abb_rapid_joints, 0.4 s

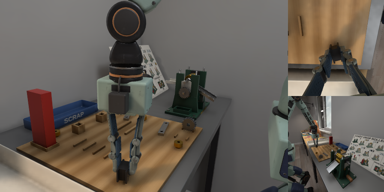R joints -36 26 -2 121 2 33 107, 365 233 54, 0 1 -100, -96 -28 0, 22. Torso joints 326. Base. Camera 150 548 312, 47 -84 -28, -87 -49 3
MoveAbsJ [-36.3,25.9,-1.9,121.2,1.9,32.6,106.6], vmax, fine, tool0;
g_MoveTo 22.4;
Set_torso [325.6];
Set_base [0.0,0.0,0.0];

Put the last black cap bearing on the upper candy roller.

MoveAbsJ [-36.6,22.7,-2.2,120.5,1.8,36.7,106.8], vmax, fine, tool0;
g_MoveTo 12.6;
Set_base [-0.2,-0.1,0.0];
